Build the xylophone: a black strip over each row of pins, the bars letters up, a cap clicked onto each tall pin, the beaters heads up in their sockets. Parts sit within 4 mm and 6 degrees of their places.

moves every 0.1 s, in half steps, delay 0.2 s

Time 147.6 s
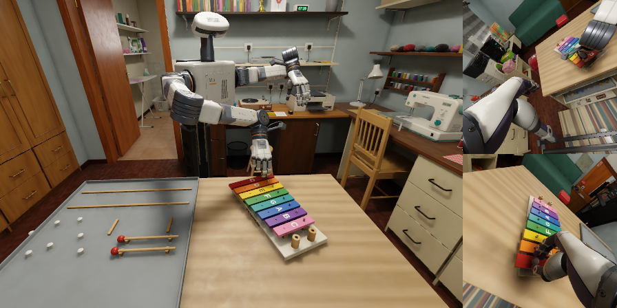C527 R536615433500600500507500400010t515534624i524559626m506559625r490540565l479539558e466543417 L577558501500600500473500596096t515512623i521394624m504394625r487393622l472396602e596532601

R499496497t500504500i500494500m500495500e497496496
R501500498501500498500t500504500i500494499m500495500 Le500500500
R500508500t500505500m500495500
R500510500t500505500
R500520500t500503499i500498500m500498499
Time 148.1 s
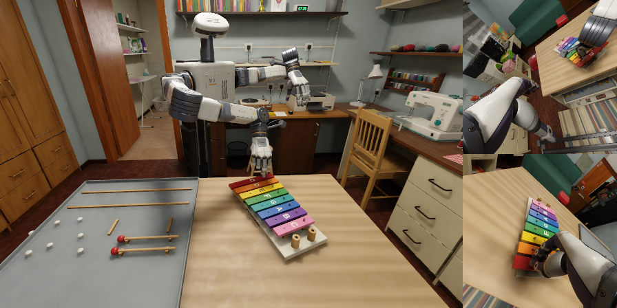C527 R536614432501600500507500400000t515540624i524551625m506552626r490540566l479539560e465542416 L577558501500600500473500596096t515512623i521394624m504394625r487393622l472396602e596532601

R500524500t501509497i499495499m500496498r500501498l500500498
R500530500t502514494i498492497m500493496r500500497
R500538500t502515494i497491496r500500497l501500497
R500546500t501509497i499495498m500495498r500500497
R503546499t500507498i499497499m499496499r500500497l501501498
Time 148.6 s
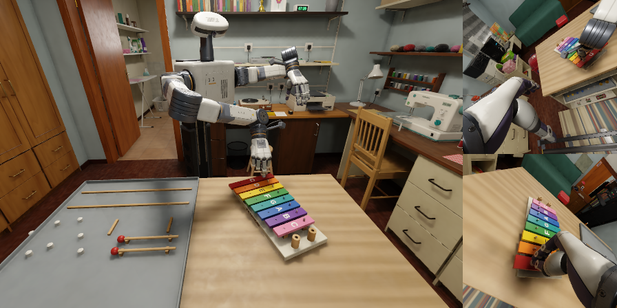C527 R536616432502600499507499400000t515541624i524548625m507551625r490540564l479539557e465543417 L577558502501600500473500596096t515512623i521394624m504394625r487393622l472396602e596532601

Rr500501498
hold
hold
hold
R501528498
R501510498r500500501l500500501
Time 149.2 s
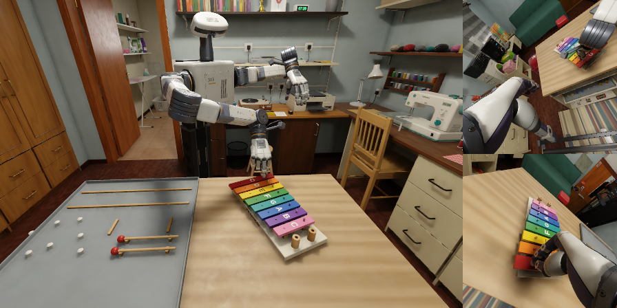C527 R536616432502600499507499400000t514541624i524549625m506551624r490541561l479540555e465544417 L576558502501600500473501596096t515512623i521394624m504394625r487393622l472396602e596532601

R495482496
R485454490i499497499r500500501
R455438474t501502499i500501500m500502500r500500502l500500501e445458480
R421446460t501493500i501508500m501510500l500500502e414458476
R402464446t500487500i500515500m500515500r500500502e390466476
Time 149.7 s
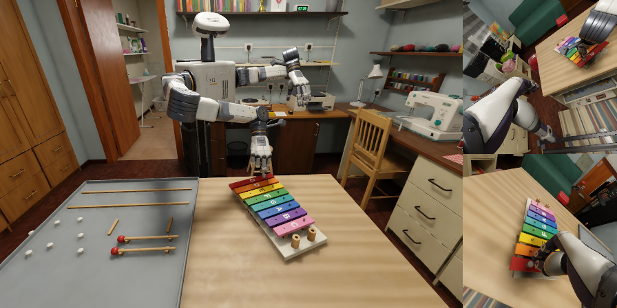C527 R533609430501600500507500400000t515541624i524549625m506550625r490541563l479540556e460540415 L578558501500600500473500596096t515512623i521394624m504394625r487393622l472396602e596532601

R398482440t500487501i500515500r500500502l500500502
R397490437i500511500
R396496439t500497500l500499501
R395498441r500499501
R396498439e371500520
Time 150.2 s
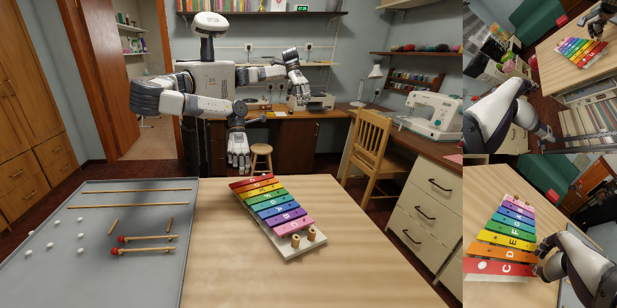C527 R510604417501600500507500400022t515528625i524565625m506565625r490541565l479540559e437535411 L577558501500600500473500596096t515512623i521394624m504394625r487393622l472396602e596532601

R394500438e368498530
R396500439
R396502439
R396502439499500502500
R394500438
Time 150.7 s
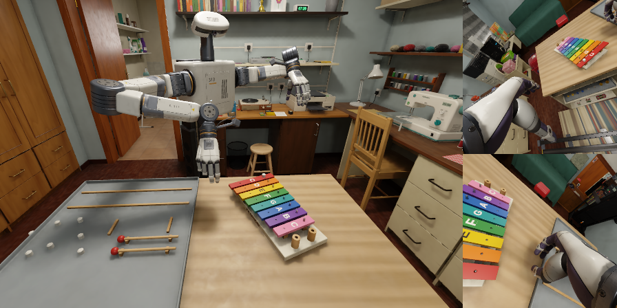C527 R482604401501600501507500400022t515528624i524566625m506565625r490540566l479539559e398536419 L577558501500600500473500596096t515512623i521394624m504394625r487393622l472396602e596532601

R394500438
R394500438
R396500439
R396500439e435516566
R396500439e446518563
